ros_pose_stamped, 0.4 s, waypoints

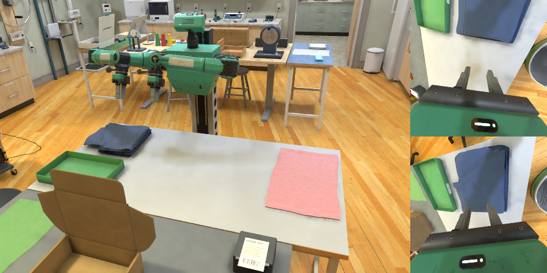R 618 -224 239, 37 1 -93, -93 -4 -37, 40. L 616 -18 239, 38 1 -93, -92 -4 -38, 40. Base. Camera 2018 744 854, -83 -29 -47, -31 95 -3
right_pose: {position: {x: 0.6179, y: -0.2244, z: 0.2389}, orientation: {x: -0.708, y: 0.680, z: -0.135, w: 0.133}}
right_gripper: {position: 0.0397}
left_pose: {position: {x: 0.6165, y: -0.0182, z: 0.2386}, orientation: {x: -0.708, y: 0.679, z: -0.135, w: 0.138}}
left_gripper: {position: 0.0400}
base: {forward: 0.0000, left: 0.0000, turn_left: 0.000}

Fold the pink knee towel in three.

right_pose: {position: {x: 0.6176, y: -0.2237, z: 0.2391}, orientation: {x: -0.708, y: 0.680, z: -0.135, w: 0.133}}
left_pose: {position: {x: 0.6162, y: -0.0175, z: 0.2388}, orientation: {x: -0.708, y: 0.679, z: -0.135, w: 0.138}}
base: {forward: 0.0095, left: 0.0964, turn_left: 0.001}
